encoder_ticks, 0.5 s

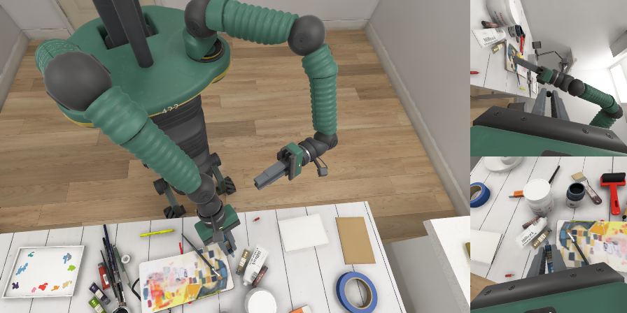R joints -10 55 14 93 99 -17 89, 636 -26 825, 50 3 -87, 4 -100 -1, 16. L joints 36 74 19 79 59 87 105, 535 129 942, 8 -100 -1, -30 -4 95, 14. Torso joints 636. Base. Camera 697 -71 1590, -37 25 -89, 50 87 3
1938,2669,2208,3105,3178,1852,3056,16,2452,2886,2262,2944,2717,3037,3248,14,636,0,0,2048

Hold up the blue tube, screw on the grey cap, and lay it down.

1972,2605,2109,3176,2994,2101,3003,14,2381,2916,2275,2906,2743,3005,3341,11,637,0,0,2048
